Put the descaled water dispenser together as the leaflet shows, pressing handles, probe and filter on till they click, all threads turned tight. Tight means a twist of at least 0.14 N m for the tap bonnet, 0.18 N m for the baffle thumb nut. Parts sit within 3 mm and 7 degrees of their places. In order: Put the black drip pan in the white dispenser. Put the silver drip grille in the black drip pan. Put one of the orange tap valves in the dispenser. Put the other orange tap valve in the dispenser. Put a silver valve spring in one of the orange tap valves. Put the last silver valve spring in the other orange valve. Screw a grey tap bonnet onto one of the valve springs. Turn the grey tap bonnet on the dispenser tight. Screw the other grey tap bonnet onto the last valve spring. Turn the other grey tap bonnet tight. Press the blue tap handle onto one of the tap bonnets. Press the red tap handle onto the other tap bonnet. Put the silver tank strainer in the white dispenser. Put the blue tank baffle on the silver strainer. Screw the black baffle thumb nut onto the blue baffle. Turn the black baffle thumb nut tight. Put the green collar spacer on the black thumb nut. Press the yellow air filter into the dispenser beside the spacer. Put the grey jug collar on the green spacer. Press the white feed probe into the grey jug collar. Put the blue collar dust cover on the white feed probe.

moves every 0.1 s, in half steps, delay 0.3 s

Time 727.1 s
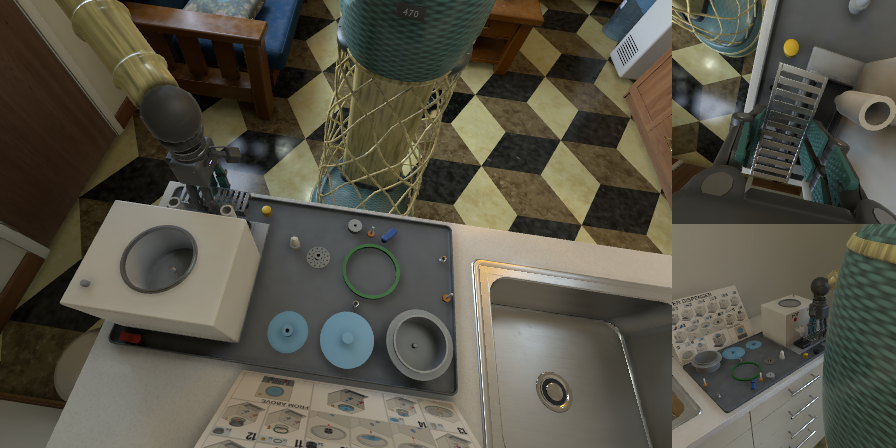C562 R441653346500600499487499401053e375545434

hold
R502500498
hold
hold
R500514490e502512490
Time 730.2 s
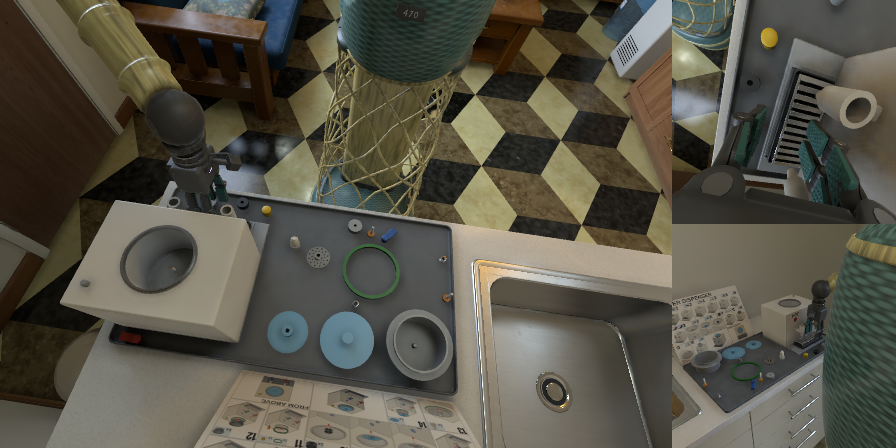C562 R442653343499599487487487402031e374546438

R588490501508500500500
R598498493e533482407
R602502487506500498500e541488399
R602506483506500498500e549490394
R601508479e553492396
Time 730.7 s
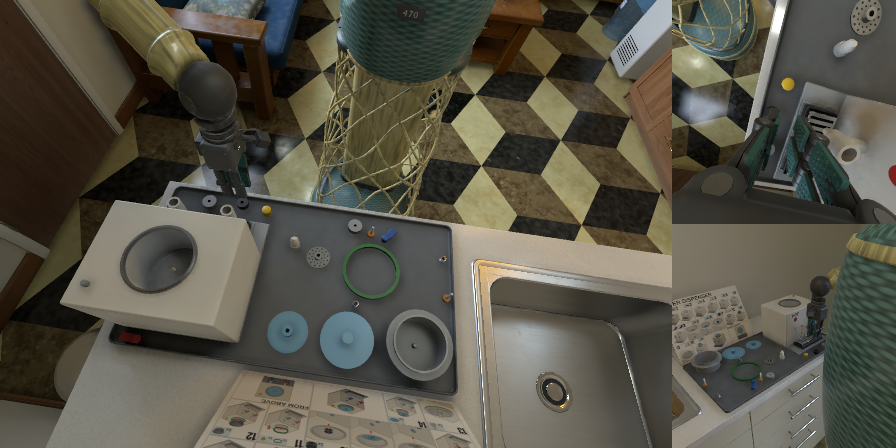C562 R460647349499600492487492401020e379541424

R601510479504500500500e557496398
R601510479504500500500e563500400
R601512477504500498500
R599512477504500498500
R599514477
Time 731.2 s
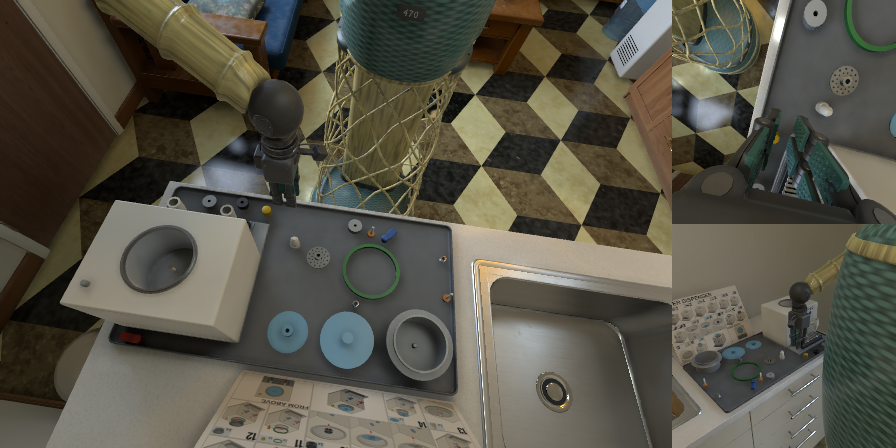C562 R488649344499600497487497401020e395539396

R599514477
R593512477e570516430
R585512481e562520440
R566510486
R544506489
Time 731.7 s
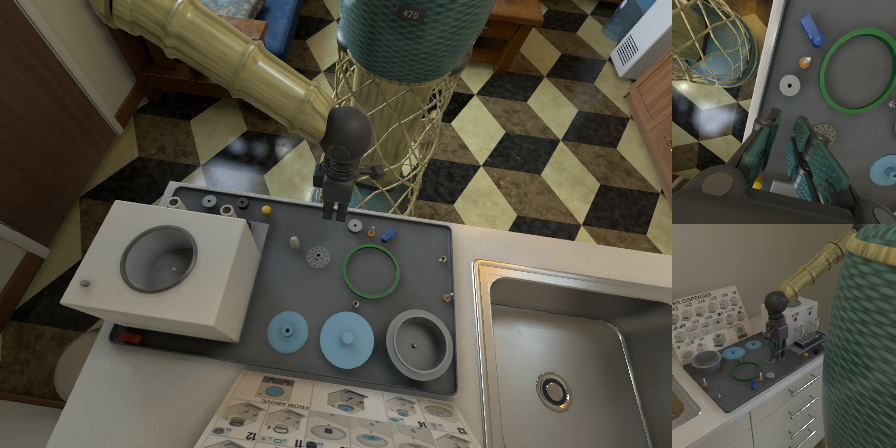C562 R515653338499600500487499401020e416541372

R522502495
hold
hold
hold
hold
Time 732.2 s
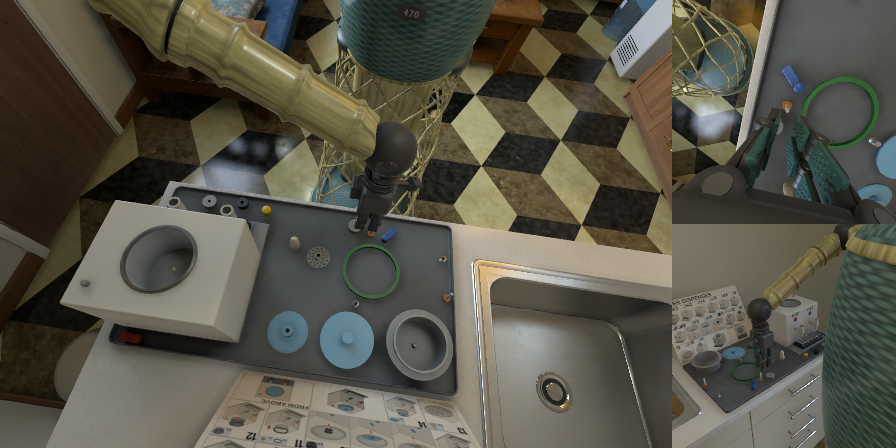C562 R529655335500600499487499401020e424543365

hold
hold
R498500500
hold
hold
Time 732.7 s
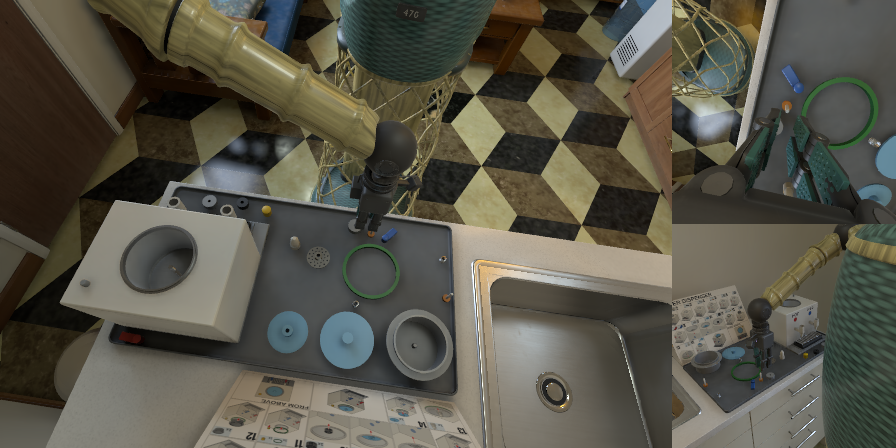C562 R528655335500600499487499401020e424543365

hold
R500512502
R500526502
R500532500
R500528500
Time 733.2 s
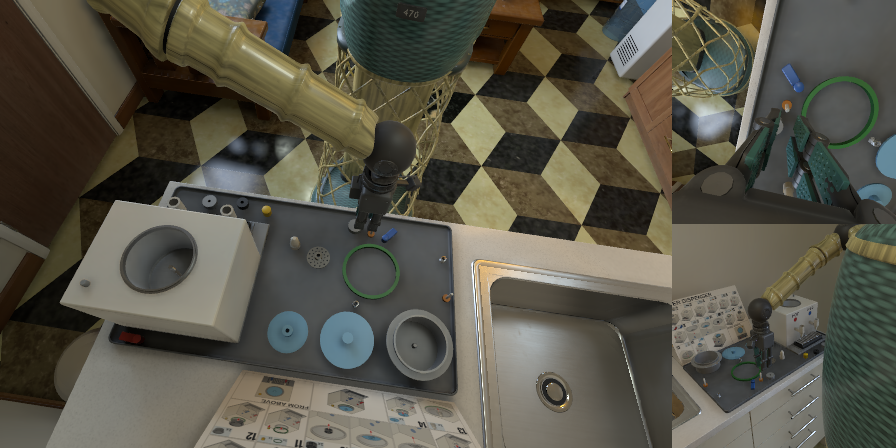C562 R528656335500600499487499401020e424544365

R500524500
R500520500
R502512500
hold
hold
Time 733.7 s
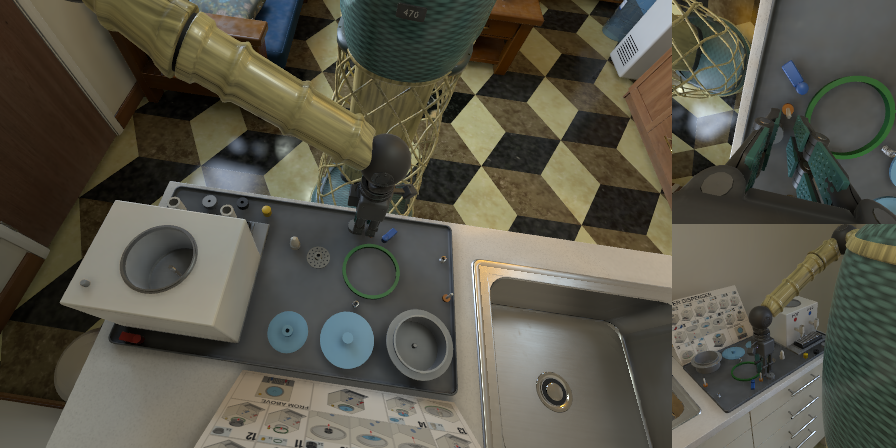C562 R528663335500600499487499401020e425548363

R500498502500500500480
hold
R500500500
hold
hold
hold
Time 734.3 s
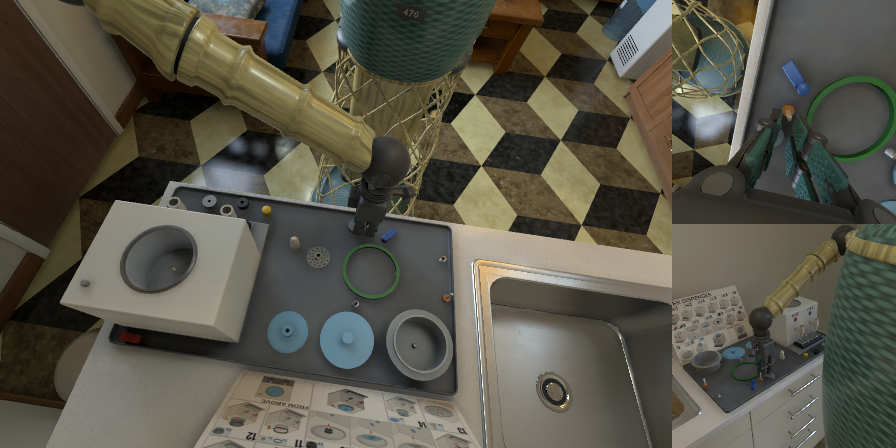C562 R528664335500600499487499401008e425548363

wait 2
R498482500
R494466500
R478462499
R460466497
R440462496e445478548
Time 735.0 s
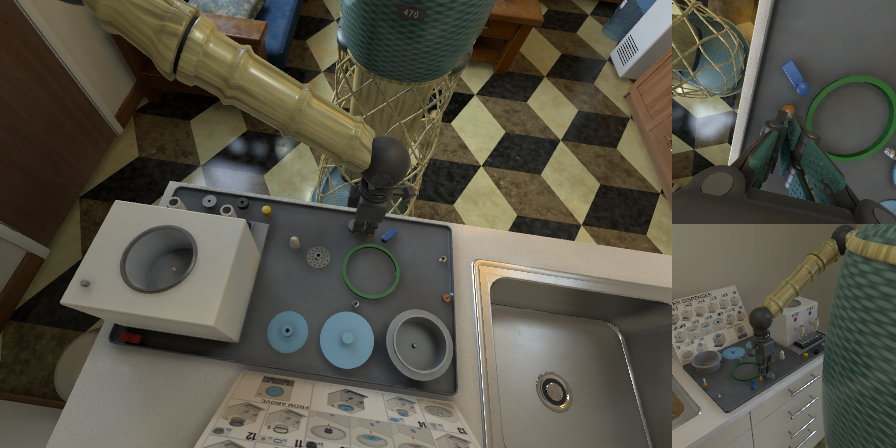C562 R528661335500600499487499401004e424546364

R424456496e436478560
R414454497e432476568
R410454497
R410458497
R410460497
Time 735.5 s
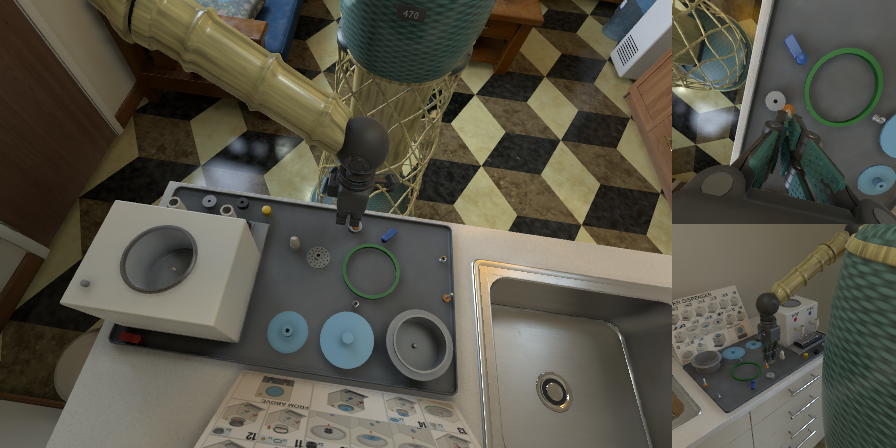C562 R512650334500600499487499401004e410539378

R410460495
R408460497e446494578
R408462497
R408464497
R406466497
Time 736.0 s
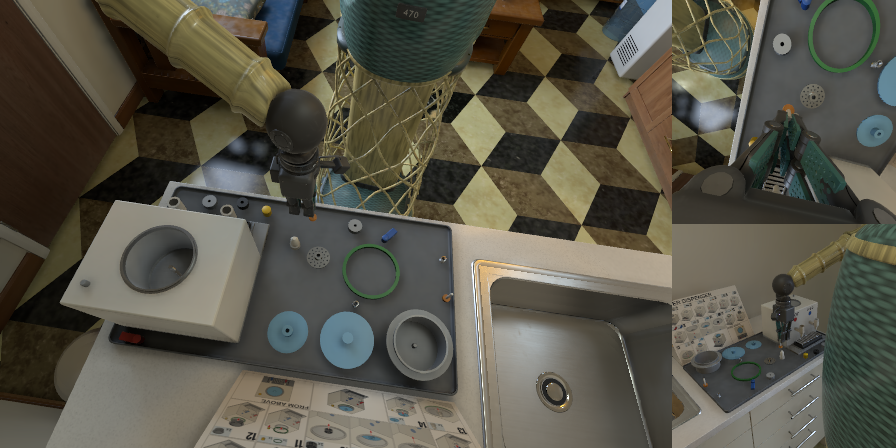C562 R487639333500600499487499401004e393535399

R406474497
R410482497500500500500
R416490497
R436498498
R460502499e489514522
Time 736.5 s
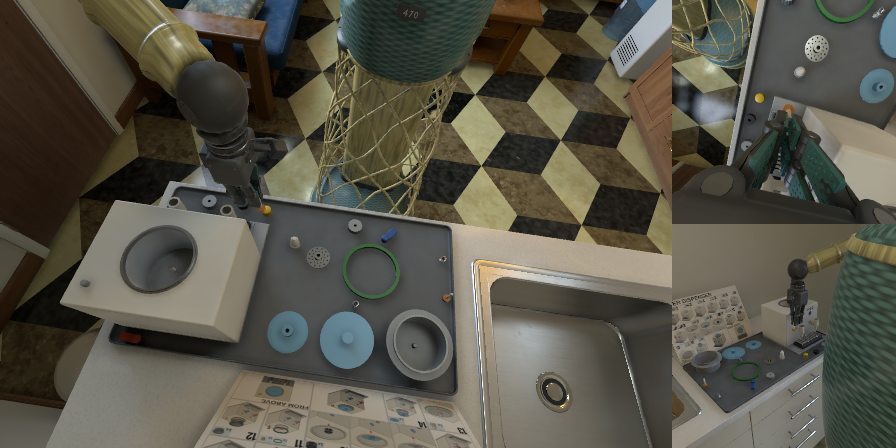C562 R461630332500600499487499401004e383535419

R482502499
hold
hold
hold
hold
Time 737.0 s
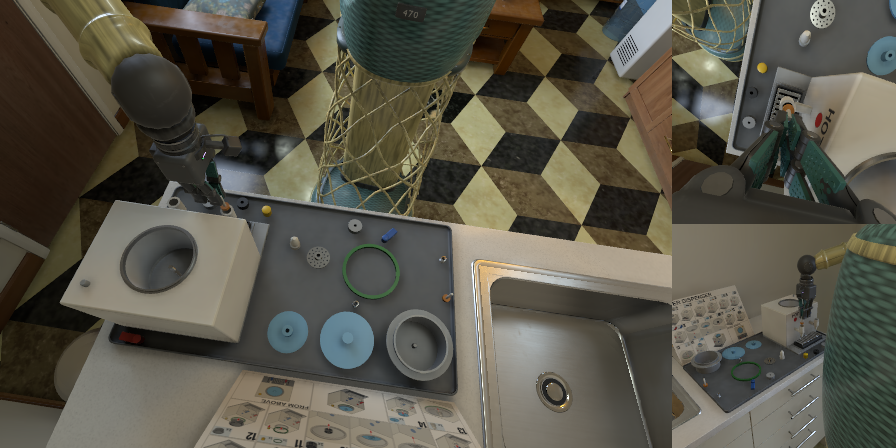C562 R448630332500600499487499401004e380538426

hold
R502508500
R500516500
R500516500
R500514502
R502516502
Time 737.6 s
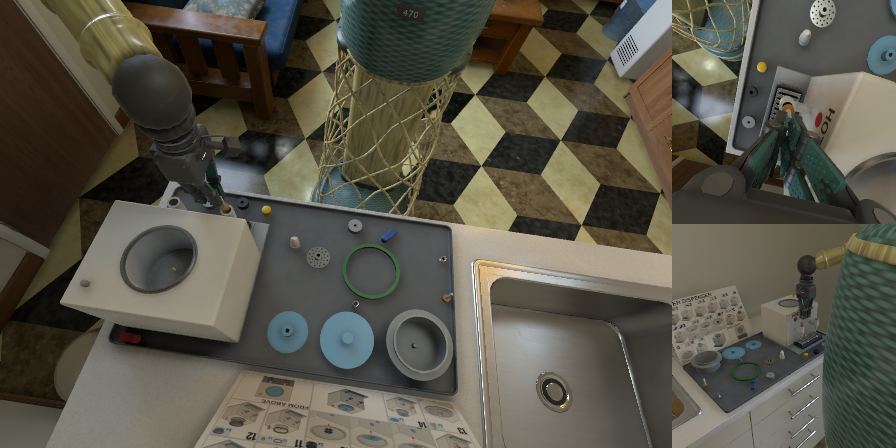C562 R448631332500600499487499401004e380538425

R500522500
R502524498
R502522500
R500514502
hold
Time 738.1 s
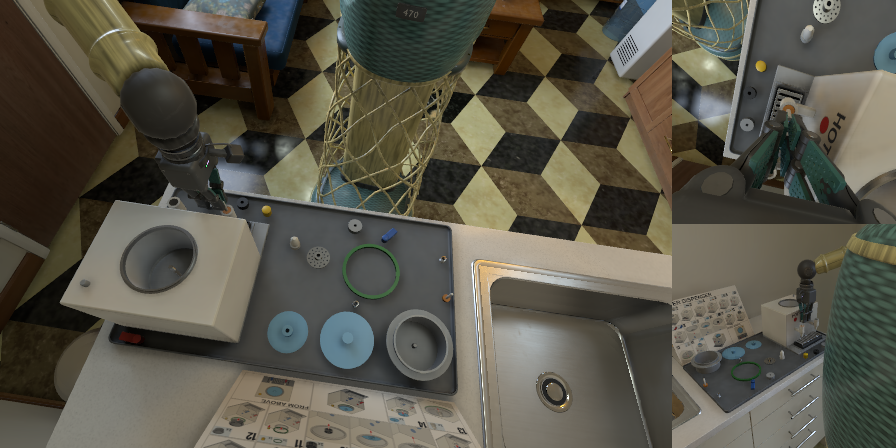C562 R448636332500600499487499401004e380540424

hold
hold
R502500500500500500512
hold
hold
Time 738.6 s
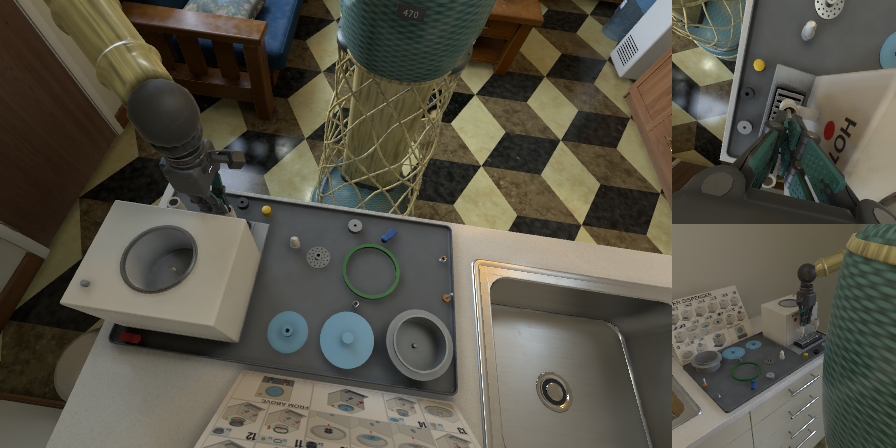C562 R448639332500600499487499401004e380540424

hold
R502496500
R502480500
R506466498
R522468495
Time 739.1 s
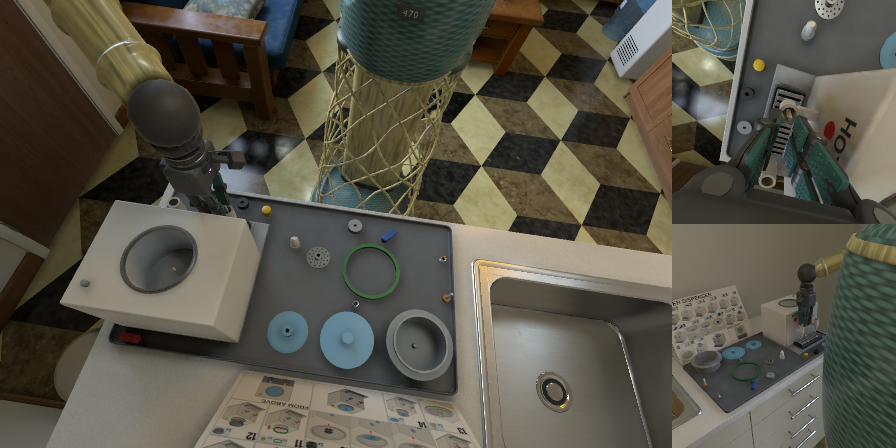C562 R448638332500600499487499401018e380540424

R544480493500500502503
R572492490502500502503
R592498485e534488431
R604504483500500500500e542492421
R607508481e548490417
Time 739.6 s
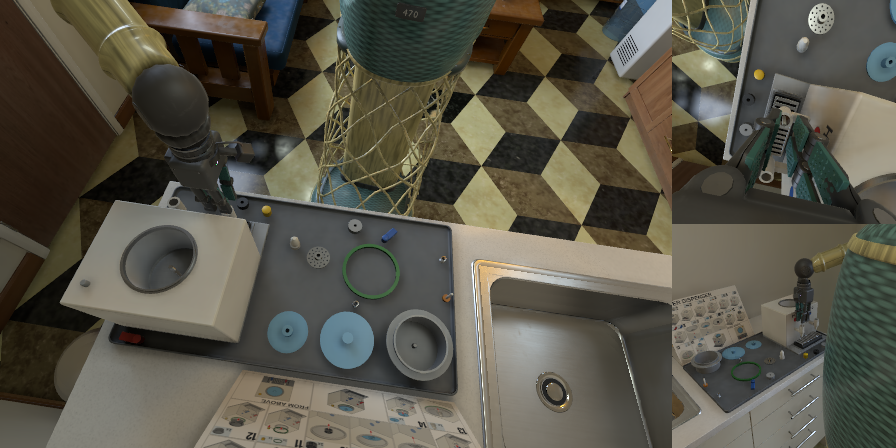C562 R457632330500600499487499401021e383536418

R607512477e553494412
R605518473
R603520469
R603522467
R603524467
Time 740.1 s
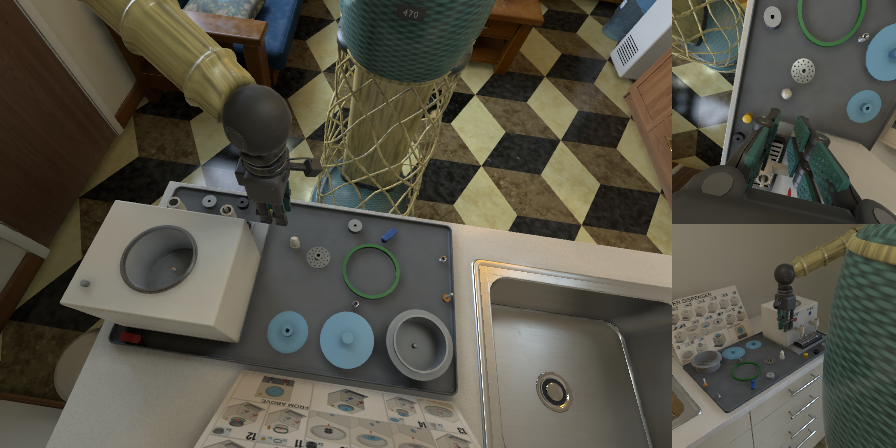C562 R486635325499600499487499401021e397534394

R601522465
R601522465e576518426
R601522463e578522430
R601524465e580524434
R601524463
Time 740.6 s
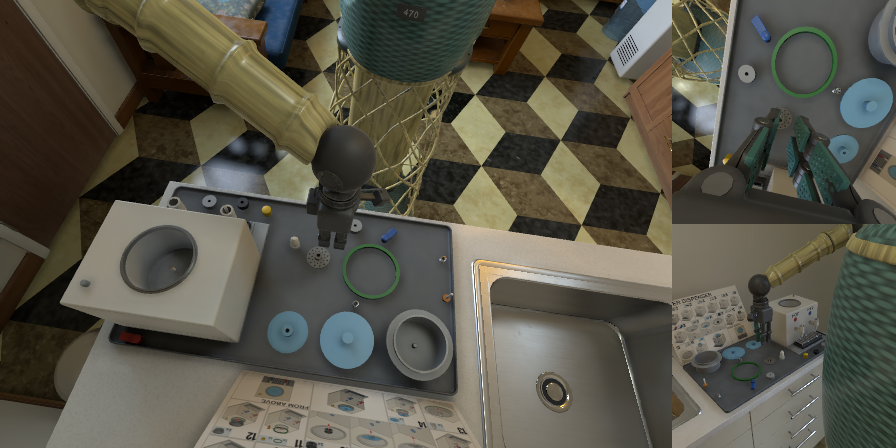C562 R514641316500600500487500401021e418536372

R599524463
R599524463
R601524465
R599524465
R595522465
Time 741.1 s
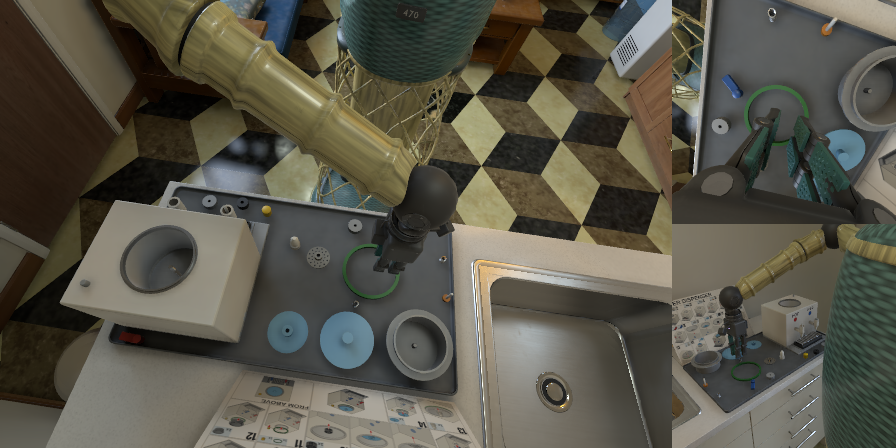C562 R542648306500600500487500401021e442542355

R587522467498500500500
R567516474
R543510483
R520504491
hold
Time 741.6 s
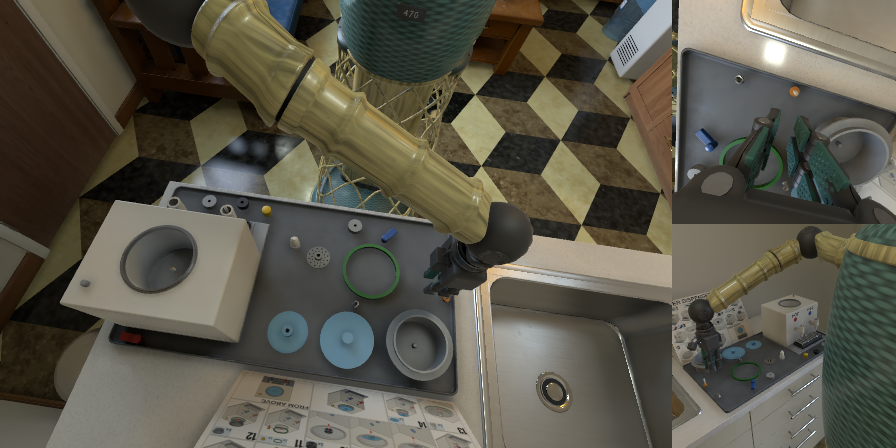C562 R566654298499600500487500401021e465549345

hold
hold
hold
R500512500
R500526500
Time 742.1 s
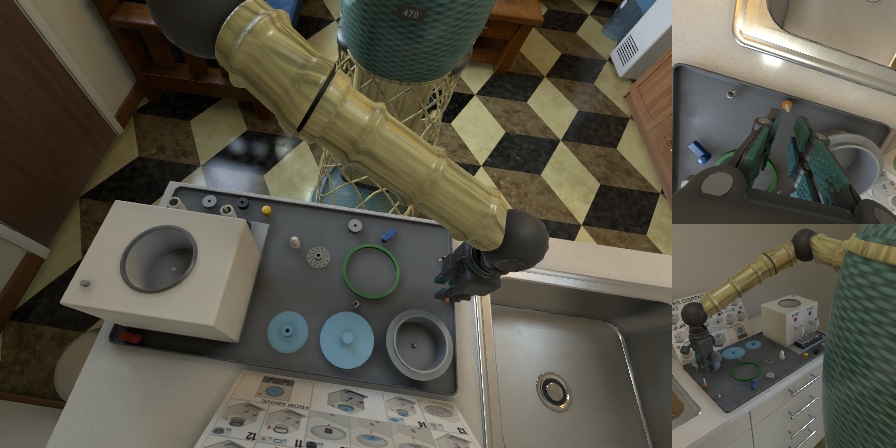C562 R569655297500600499487499401021e468550344

R500532500
R500530500
R500526502
R500520502
R500510500
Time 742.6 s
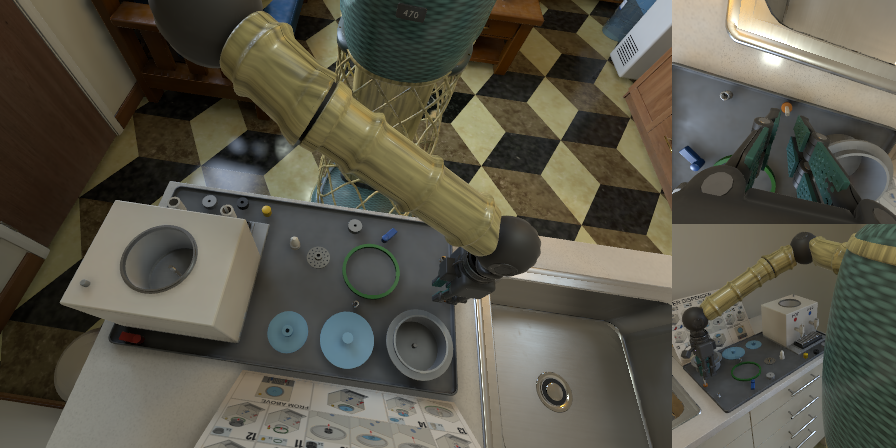C562 R569661297500600499487499401021e469553343

hold
hold
R500500502500500500479
hold
hold
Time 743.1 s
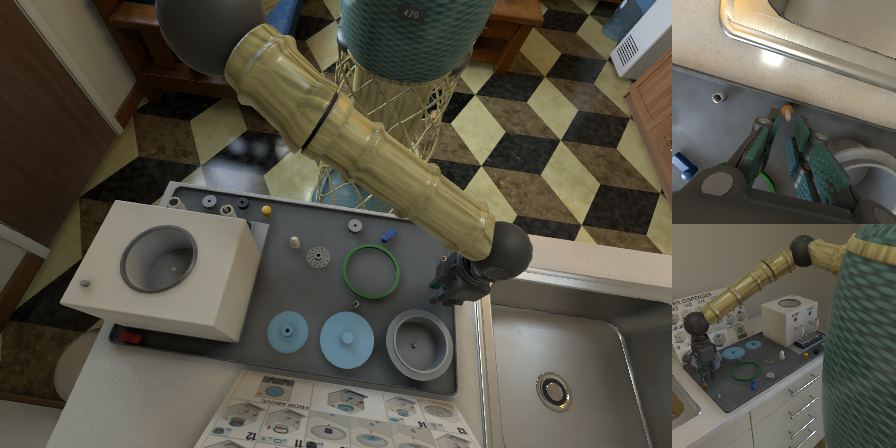C562 R569664297500600499487499401021e469555343

hold
hold
hold
hold
hold
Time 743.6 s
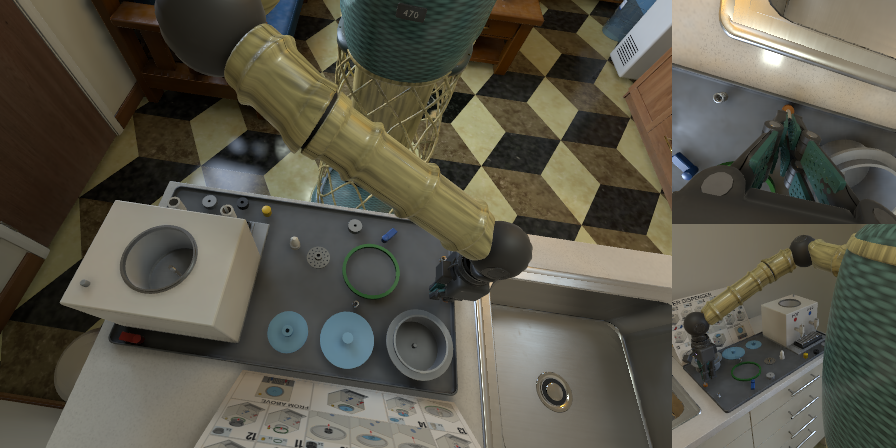C562 R569664297500600499487499401004e469555343

R496480500
R488464502
R470460511
R449468520
R425468524
R409464527
R401462531e403474543
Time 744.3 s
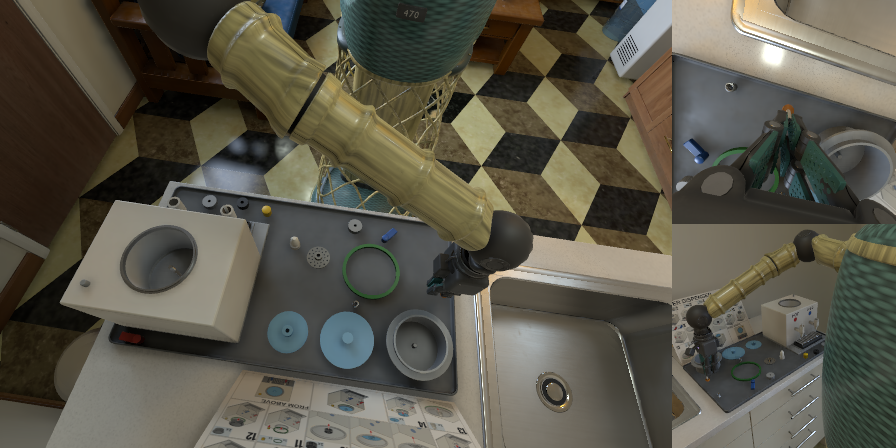C562 R562656299500600499487499401004e462549346

R401464533502500500500e401476549
R401468533
R399468531
R399468531
R397470533
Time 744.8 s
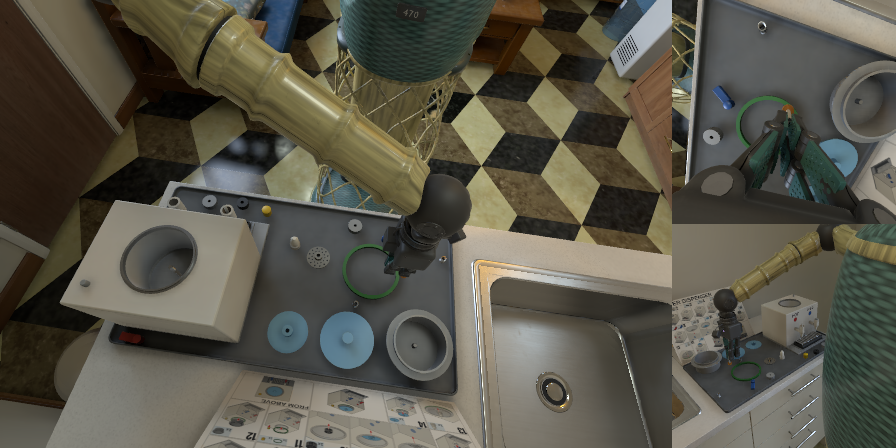C562 R536647307500600499487499401004e437541358

R397472533
R397470531
R399470531e418492578
R399472531e424492580
R397472531e429492584
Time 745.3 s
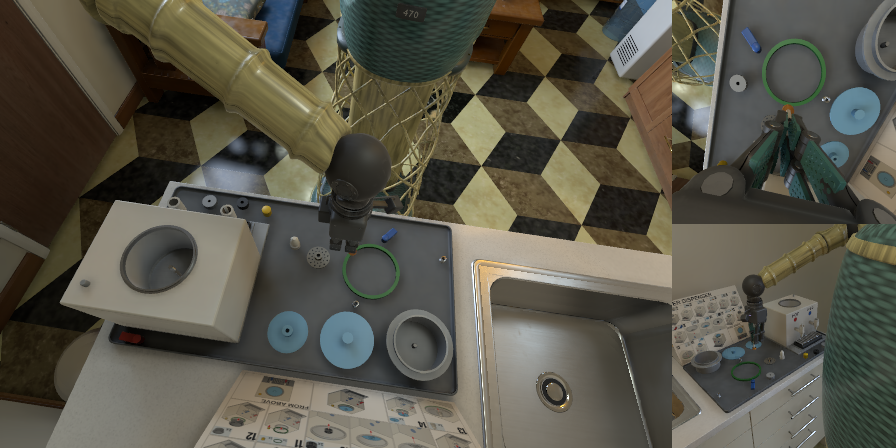C562 R508639315500600499487499401004e413534376

R397472529
R397472529
R397472527
R397474525
R395478523
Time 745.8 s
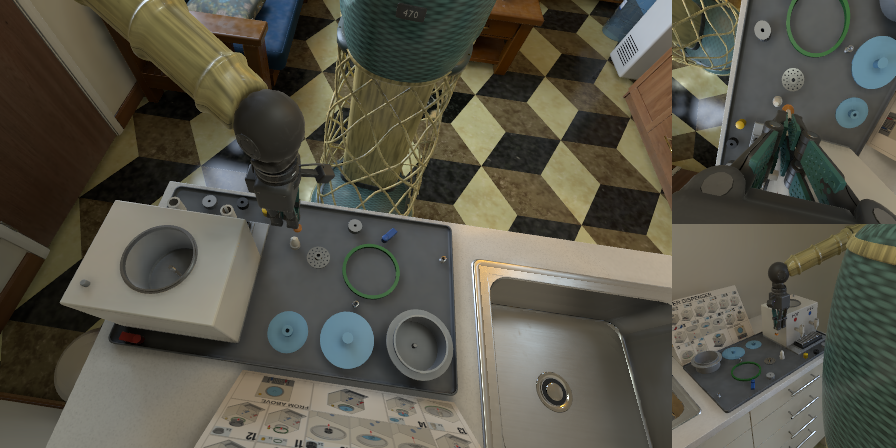C562 R482632323500600499487499401004e397533395

R395484521e455518585
R393490521
R393500521
R395506521
R399514519500500500500
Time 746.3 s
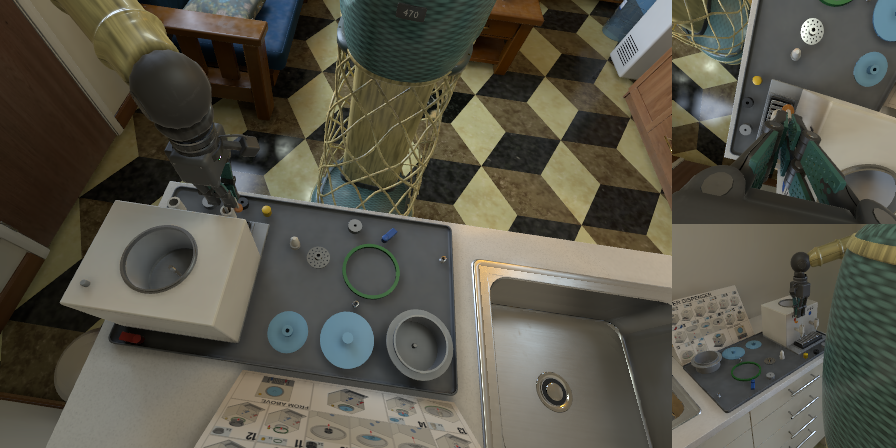C562 R450626330500600499487499401004e380536424

R407518519
R428516514
R454510509
R480504503
R496500500
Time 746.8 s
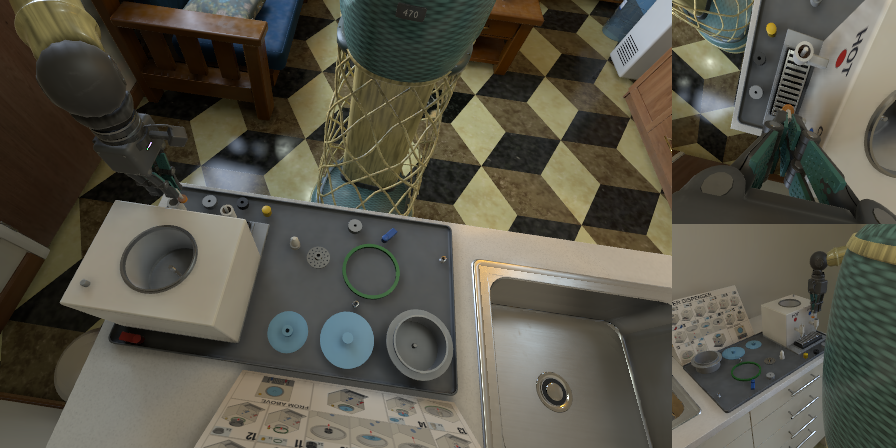C562 R424629335501600499487499401004e374542442

hold
hold
R500508500
R500516500
R502518500
